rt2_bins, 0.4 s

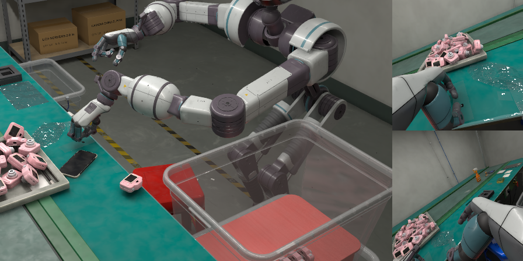R 694 -371 226, 69 47 -55, 57 -82 0, 46, tips 21 13 154, 22 103 155, 8 54 93. L 897 -183 21, 4 -16 -99, -98 -21 -1, 3, tips 24 -41 133, 27 -75 135, 9 -54 93. Camera 1595 1390 1114, -53 -67 -52, -80 59 5

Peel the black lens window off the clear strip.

0 128 128 128 128 128 128 157 128 128 128 128 128 128 128 128 128 128 127 125 128 128 128 249 128 128 128 128 128 128 128 128 128
